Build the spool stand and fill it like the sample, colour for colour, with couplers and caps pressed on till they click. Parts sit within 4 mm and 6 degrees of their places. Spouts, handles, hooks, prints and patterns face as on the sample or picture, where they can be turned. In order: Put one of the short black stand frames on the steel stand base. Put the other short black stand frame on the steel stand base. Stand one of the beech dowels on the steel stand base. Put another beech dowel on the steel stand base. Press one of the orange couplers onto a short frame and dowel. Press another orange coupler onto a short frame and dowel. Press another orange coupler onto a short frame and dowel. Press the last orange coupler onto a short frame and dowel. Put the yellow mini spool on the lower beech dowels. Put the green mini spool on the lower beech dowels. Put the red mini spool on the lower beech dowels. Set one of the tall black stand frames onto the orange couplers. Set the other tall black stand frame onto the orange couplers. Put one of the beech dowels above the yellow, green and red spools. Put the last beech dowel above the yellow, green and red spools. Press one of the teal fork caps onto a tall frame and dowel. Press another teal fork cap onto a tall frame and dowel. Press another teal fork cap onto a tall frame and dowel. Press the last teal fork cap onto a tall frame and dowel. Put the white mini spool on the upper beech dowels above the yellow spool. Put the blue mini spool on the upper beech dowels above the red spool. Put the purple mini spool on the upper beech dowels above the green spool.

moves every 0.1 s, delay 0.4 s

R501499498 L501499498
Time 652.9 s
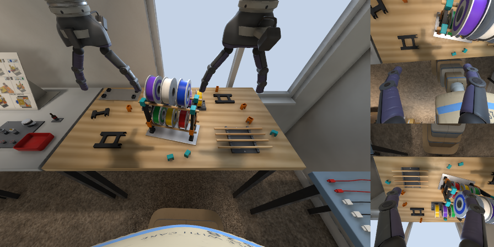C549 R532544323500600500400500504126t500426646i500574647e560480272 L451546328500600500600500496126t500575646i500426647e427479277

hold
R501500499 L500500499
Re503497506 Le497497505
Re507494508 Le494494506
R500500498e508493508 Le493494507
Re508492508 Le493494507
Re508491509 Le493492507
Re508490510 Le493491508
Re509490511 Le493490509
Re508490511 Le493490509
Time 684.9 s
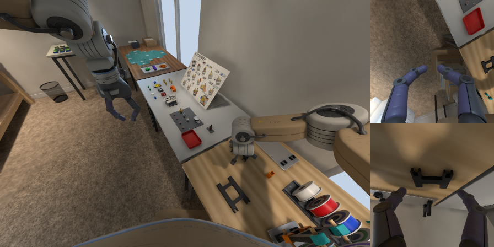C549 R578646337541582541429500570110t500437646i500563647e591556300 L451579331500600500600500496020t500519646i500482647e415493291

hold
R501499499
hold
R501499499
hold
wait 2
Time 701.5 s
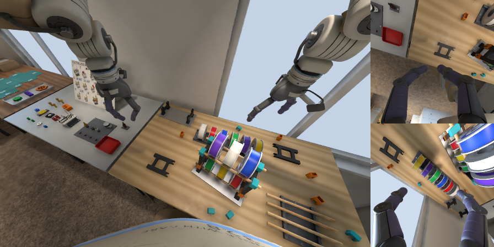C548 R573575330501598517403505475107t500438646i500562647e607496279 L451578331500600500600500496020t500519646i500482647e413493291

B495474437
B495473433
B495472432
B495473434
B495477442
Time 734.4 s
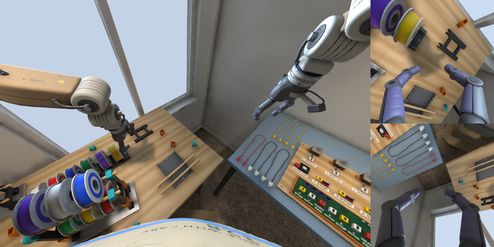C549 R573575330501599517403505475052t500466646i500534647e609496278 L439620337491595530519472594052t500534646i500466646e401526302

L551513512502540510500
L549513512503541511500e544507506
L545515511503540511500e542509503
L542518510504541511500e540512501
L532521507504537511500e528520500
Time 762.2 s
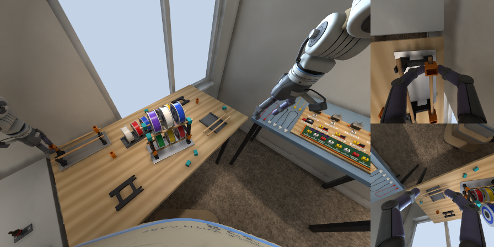C549 R573574330501599517403505475052t500466646i500534647e609495278 L337634335488598514436482574020t500516645i500480645e376546283

Lt500465479i500545472
hold
hold
L501507497
L501509497
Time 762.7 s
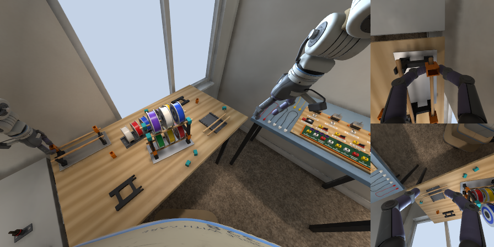C548 R573574330501599517403505475052t500466646i500534647e608495278 L337635335488598515436481574020t500518645i500482644e376546283

hold
hold
L501508496
hold
L501507496t500472486i500536481
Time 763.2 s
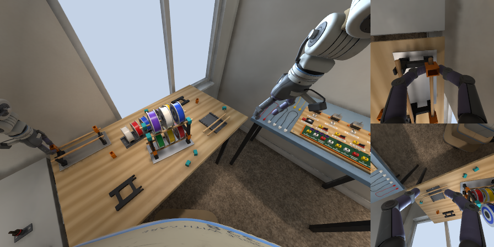C548 R573574330501599517403505475052t500466646i500534647e608495278 L337635335488598515436481574020t500518645i500482644e376547284

L501501497t500490497i500514496
L501496498t500501500i500499501
Lt500503500i500497500
L501497498t500504500i500496500
Lt500514500i500486501
Lt500513500i500485501
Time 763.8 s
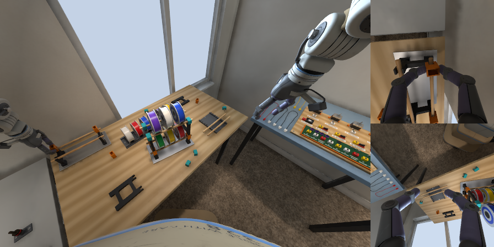C549 R573574330501599517403505475052t500466646i500534647e608495278 L337635335488598514436482574021t500519645i500481645e376547283

L502492498t500509500i500491501
L503486498i500497501
L507479498
L514475497499499499500
L529479497498499498500
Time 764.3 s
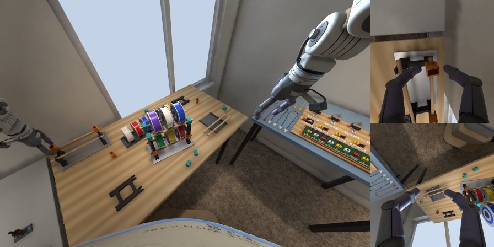C549 R573574330501599517403505475052t500466646i500534647e609495278 L337634334488598514436482574050t500533646i500467646e376546283

L543488498497500498500
L553495498496499497500
L558500498496499497500e504496504
L560505498497499497500
L560507498497499497500
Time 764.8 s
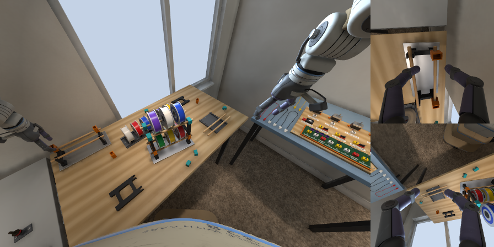C549 R573574330501599517403505475052t500466646i500534647e609495278 L346625334490599512435484574052t500535646i500466647e372539278

L560508498497500497500
L560510498497500496500
L557513498496499496500
L552515498496499497500
L540518498497499497500
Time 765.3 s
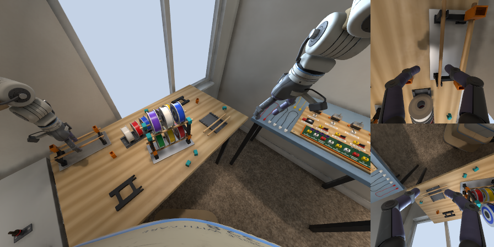C549 R573574330501599517403505475052t500466646i500534647e609495278 L377627334494600507433491574052t500535646i500466647e373538279

L528520498
L515518498499500498500
L506512498e507504506
L501506499
hold
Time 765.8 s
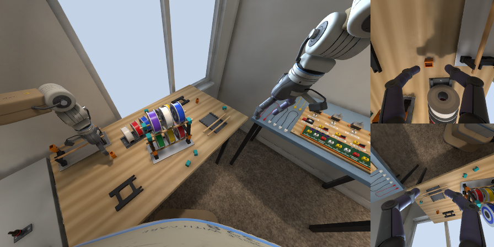C549 R573574330501599517403505475052t500466646i500534647e608495277 L404636333498600500432499573052t500535646i500466647e381543289

hold
hold
L501498499
hold
L500498500
hold
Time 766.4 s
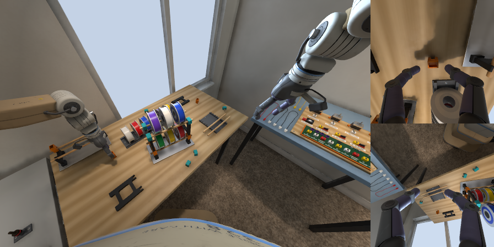C549 R573574330501599517403505475052t500466646i500534647e609495277 L406641333500600500432500573052t500535646i500466647e384546291

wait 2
L500502499t500496500i500505500
L499506499
L499509500500499500500t500496500i500505500
L500511499t500496500i500505500
L500510499t500496500i500505500
L501508499t500496500i500505500
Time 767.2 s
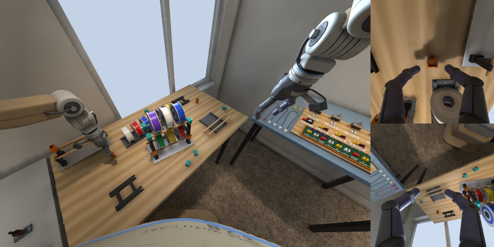C549 R573574330501599517403505475052t500466646i500534647e608495278 L406641333500600500432500573050t500534646i500467647e384546291

L501505499t500496500i500505500
Lt500496500i500505500
Lt500496500i500505500
Lt500496500i500505500
Lt500496500i500505500
